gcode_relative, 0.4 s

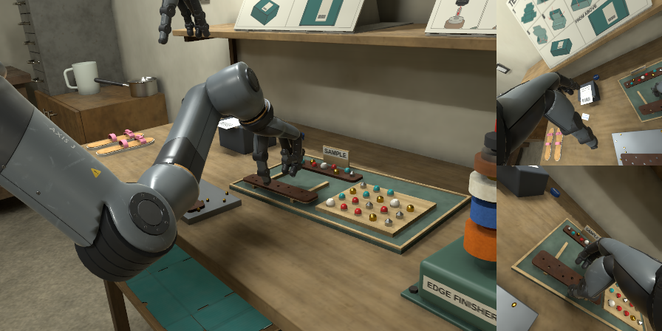R 612 -308 50, 0 0 -100, 98 -22 0, 46, tips 16 16 123, 26 78 124, 6 78 125, -13 40 66. L 619 -94 323, 0 0 -100, -100 0 0, 96, tips 17 13 122, 29 -106 123, 6 -107 125, -18 -107 121. Camera -114 -773 392, 75 56 -35, 57 -82 -8

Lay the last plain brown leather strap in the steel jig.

T1 G91 G1 X-1.5 Y0.9 Z-18.5 A0.0 B0.0 C0.0 S46.1
T2 G91 G1 X0.0 Y-0.1 Z0.0
